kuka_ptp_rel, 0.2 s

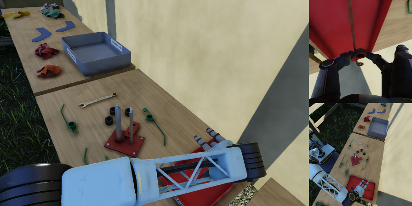R joints 21 44 24 60 17 61 -113, 971 6 98, 34 49 -81, -27 87 41, 31, tips 0 -29 176, 30 107 171, 0 25 178, -30 107 171. Torso joints 199. Base. Camera 534 -294 716, 30 71 -64, 94 -33 9

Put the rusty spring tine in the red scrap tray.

PTP_REL {A1 0.36, A2 0.82, A3 0.59, A4 1.80, A5 -0.02, A6 -1.81, A7 -1.72}
GRIP(16.5)
